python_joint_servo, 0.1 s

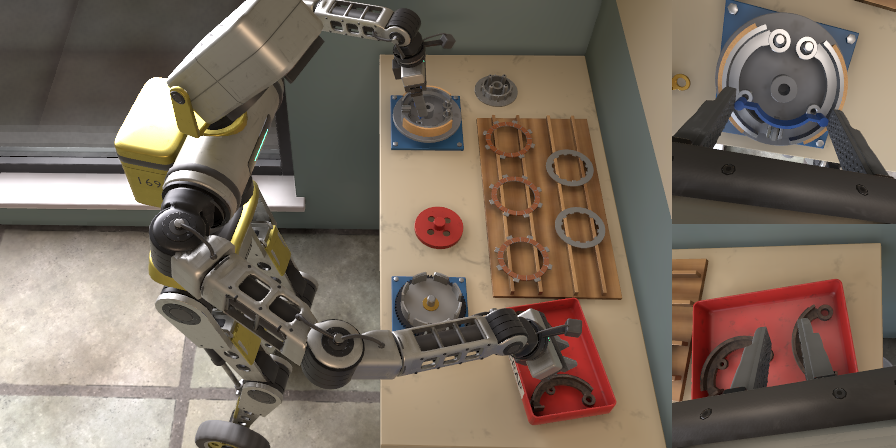R joints 80 24 -95 56 -98 36 7, 697 -128 123, 59 31 -74, 47 -88 0, 27. L joints -32 59 32 120 -120 86 23, 323 457 96, 25 5 -97, 22 -98 0, 88. Torso joints 455. Base. Camera 483 -820 1435, -16 54 -82, 97 25 -2
right.servo_j([1.398, 0.425, -1.649, 0.976, -1.707, 0.627, 0.125])
right.gripper.move(0.027)
left.servo_j([-0.562, 1.030, 0.566, 2.094, -2.095, 1.498, 0.407])
left.gripper.move(0.088)
torso.move(0.455)
base.move(0.000, 0.000, 0.000)

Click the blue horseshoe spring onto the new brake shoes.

left.servo_j([-0.565, 1.020, 0.540, 2.079, -2.115, 1.469, 0.399])
left.gripper.move(0.078)
